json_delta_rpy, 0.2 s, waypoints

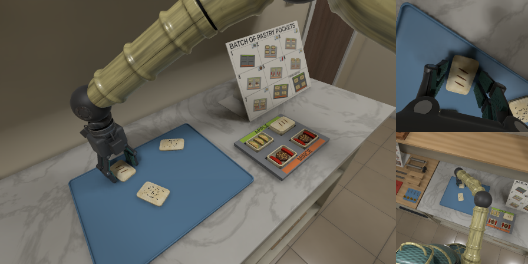R 819 157 22, 1 0 -100, 29 -96 0, 68. Base. Camera 333 174 499, 64 -41 -65, -57 -82 -6

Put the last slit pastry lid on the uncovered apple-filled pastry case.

{"arm": {"position": {"x": 0.2, "y": 0.0, "z": 0.8}, "grip": 0.46}}
